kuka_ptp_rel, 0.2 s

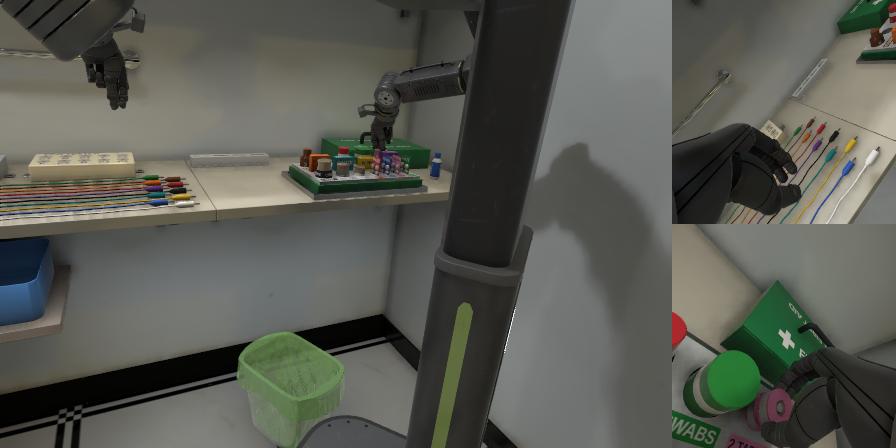R joints -34 38 18 101 5 -60 56, 282 -554 876, -14 -12 -98, 61 -79 1, 29, tips 12 16 104, 20 57 106, 5 57 106, -8 35 47, -18 35 42. L joints 38 32 -45 95 54 -65 -9, 539 97 1013, 0 0 -100, -64 77 0, 9, tips 13 -28 104, 20 -50 105, 5 -50 105, -8 -34 55, -18 -33 50. Torso joints 891. Base. Camera -168 627 1107, 41 -84 -35, -89 -46 7

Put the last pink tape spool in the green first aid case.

R: PTP_REL {A1 0.42, A2 -0.25, A3 -0.42, A4 -0.89, A5 -0.38, A6 0.65, A7 0.04}
R: GRIP(14.1)
L: GRIP(9.5)
